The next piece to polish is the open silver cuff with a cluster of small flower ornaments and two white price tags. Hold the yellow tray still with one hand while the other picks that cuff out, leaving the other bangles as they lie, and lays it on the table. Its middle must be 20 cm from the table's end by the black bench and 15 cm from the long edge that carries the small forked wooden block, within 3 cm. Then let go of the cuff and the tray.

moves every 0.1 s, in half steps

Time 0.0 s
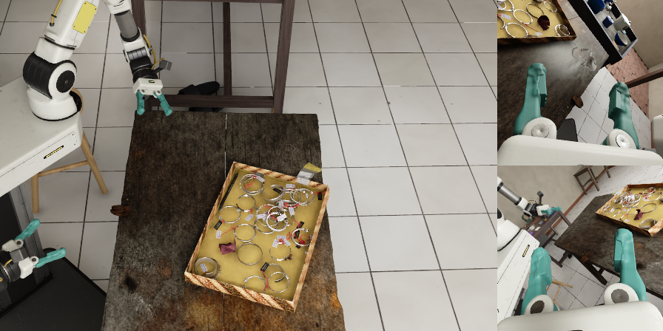C546 R406798480564507576571531437072e347728475 L450815601532533411420460456072e414724627

R497498501 L498498499
R502498501
R519494507507500499500
R548488519518502499500
R581478535530502499500
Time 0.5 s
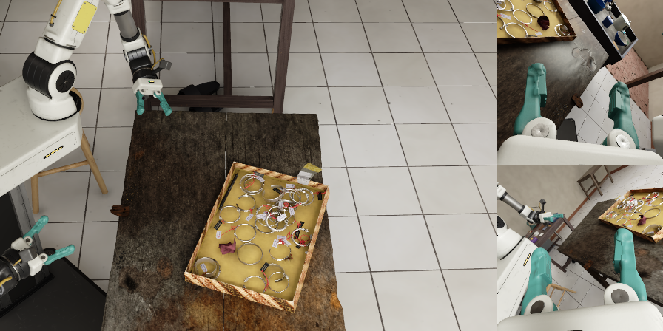C546 R411797482565503576571534439072e348730475 L450815600532533411420460456072e414724627

R611464551545502501500
R634448569560502500500e551542490
R650430584578500503500e559552493
R654414594598496507500
R654400600618492513500
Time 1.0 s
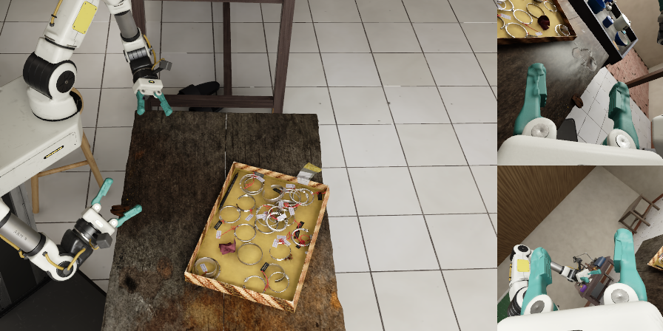C546 R449781502564456563570568477072e363741474 L450815600532534411420460456072e414724627

R645394595634486519500
R634400579650478523500
R621424559664470527500e580586547
R607462540676466529500e572586557 L496498500
R595502536682464530500e565582569
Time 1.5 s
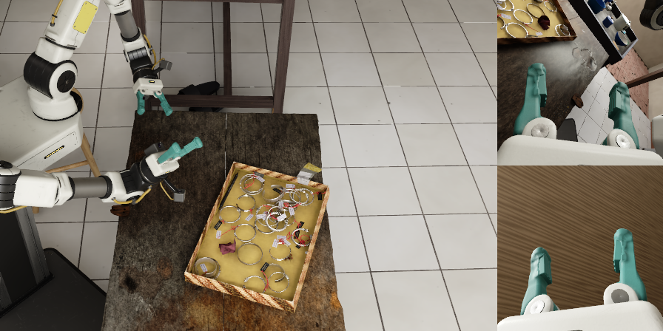C546 R479762518570429499550548572072e383762483 L450815601532534411420460456072e414724627

R584540544682466530500e558574581
R571578561678470528500e552566592
R552612581669480529500e536562592
R530638598661488534500e528558591
R507648611647496537500
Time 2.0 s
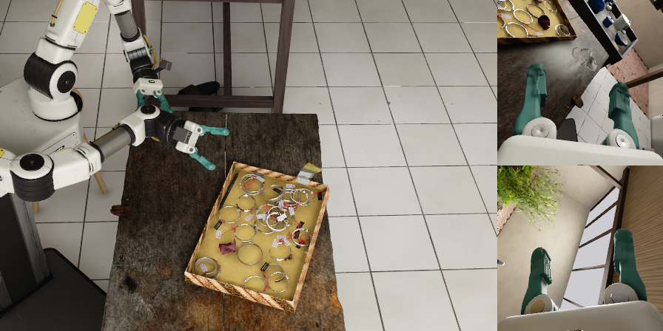C546 R496787538587507452536425555072e394779505 L450815601532534411420460456072e414724626

R488644616631502539500
R473630612610508538500
R466604596587510535500
R467578577564508528500
R475548552542506519500
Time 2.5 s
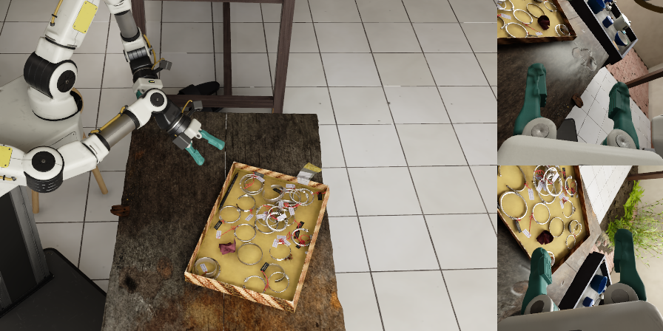C546 R490815562574562475561422486072e395789520 L450815601532533411420460456072e414724627

R486522525520502510500
hold
R496500499
R496498499500500500500
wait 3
R496496499
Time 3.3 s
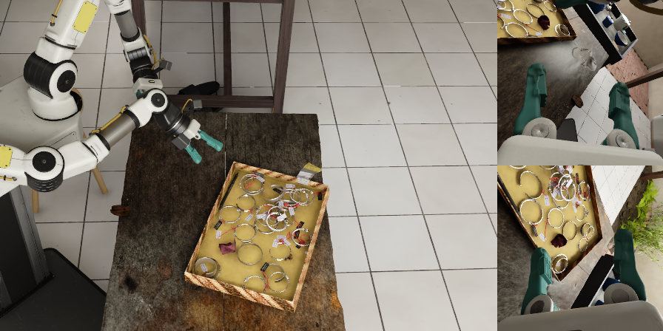C546 R489817564572566478563425481072e394790521 L450815601532533411420460456072e414724627

R494494498
hold
hold
hold
R498498499500500500460 L513482505503498499500
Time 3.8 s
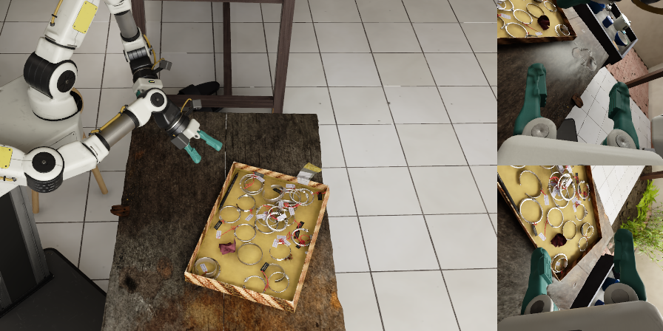C546 R489816564572566478563425481072e394790521 L450815601532533411420460456072e414724627

R498498499500500500460 L530466510504498500500
R498498499501500498460 L552444514507496499500
R496498499501500498460 L568432514509494499500
R496498499500500500480 L578424514512492498500
L582424509512492498500
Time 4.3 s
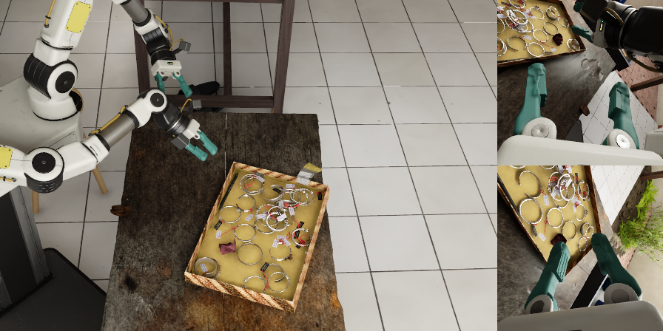C546 R489817564572566478563425481026e394790521 L466800604536540416422464449072e412717618

L589424503513490499500
L593430494516490498500
L592440479516488498500
L595450463519488497500
L591466446519486497500
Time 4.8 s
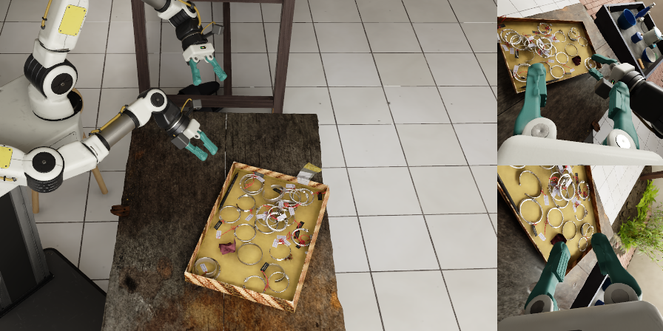C546 R489816564572566478563425481026e394790521 L491785600543552426426473438072e411713608

L585482428520486497500
L572502417519486497500
L561518408519488497500
L548532403518488499500e525506482
L540540400516488498500
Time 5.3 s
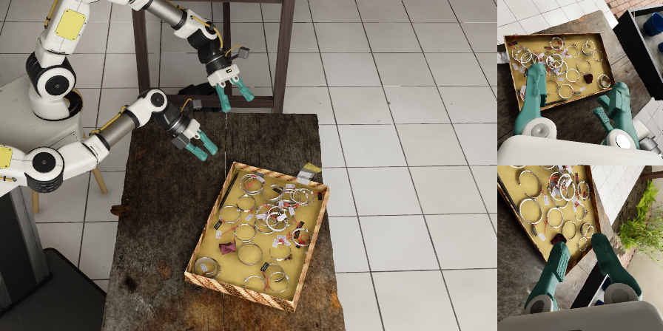C546 R489816564572566478563425481026e394790521 L508788578550562439433484428072e415713601

L533544401516490498500
L531546400516490498500
L532546399515490500500
L533546401515490500500
L532544405516490498500
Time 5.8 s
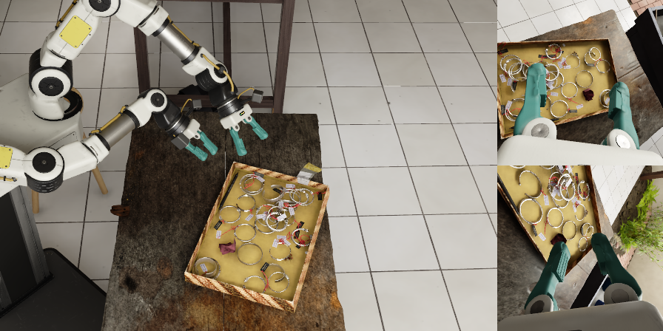C546 R489817564572566478563425481026e394790521 L517799555555568450438493422072e426718594

L527540412514490497500
L519530432512494498500
L512522453507496499500
L505510476
L499504493503498499500
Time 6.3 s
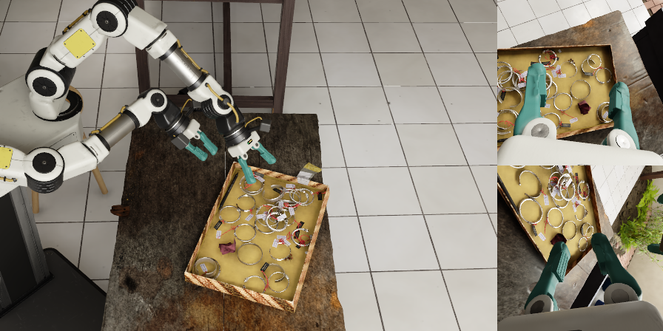C546 R489817564572566478563425481026e394790521 L522806539558571459442500419072e432723583

hold
hold
L498498499
hold
hold
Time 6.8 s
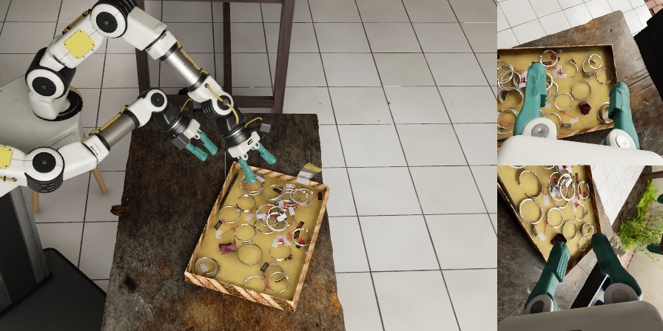C546 R489817564572566478563425481026e394790521 L523806539558571459442500418072e432723582

R496502499 L496502500
R496510499e502508501 L496510500e503514503
R498524499e501522503 L496522500e501530503
R497536501e501538503 L497536501e500542500
R497548501e499546502 L497548501e506550502
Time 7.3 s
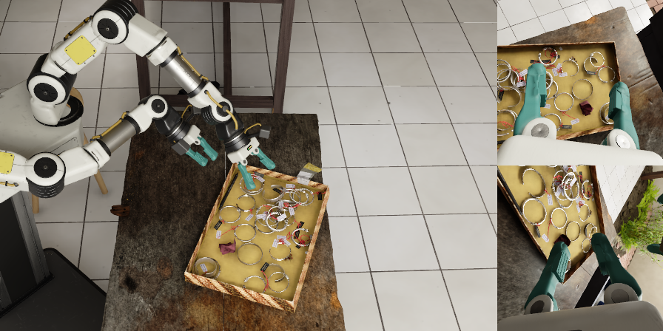C546 R489823564572566478563425481026e395794521 L522812540558571459442500418072e433728583

R496552500e499548502 L496554499e510552506
R496548499e499546502 L496550500e507550505
R496542500e499544502 L496542500e502546501
R496540499e501544503 L497540501e501546498
R496540499e501544503 L498538499e501546498
